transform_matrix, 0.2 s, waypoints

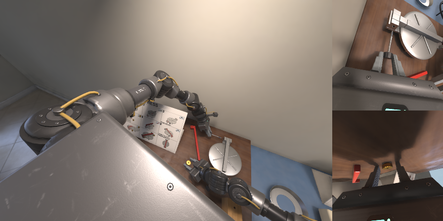R 330 43 16, 15 69 -71, -98 22 0, 44. L 573 29 49, -1 -64 -77, -95 -23 21, 25. Base. Camera 110 47 749, 49 38 -78, 62 -79 0
right matrix: -0.155 -0.976 0.155 0.330 -0.692 0.219 0.688 0.043 -0.705 -0.001 -0.709 0.016; gripper: 0.044
left matrix: 0.312 -0.950 -0.011 0.573 -0.734 -0.234 -0.638 0.029 0.603 0.207 -0.770 0.049; gripper: 0.025
base: 0.000 0.000 0.000

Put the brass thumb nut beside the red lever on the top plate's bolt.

right matrix: -0.155 -0.976 0.155 0.330 -0.693 0.220 0.687 0.042 -0.704 -0.001 -0.710 0.016; gripper: 0.004
left matrix: 0.312 -0.950 -0.011 0.574 -0.734 -0.234 -0.638 0.029 0.604 0.207 -0.770 0.049; gripper: 0.000
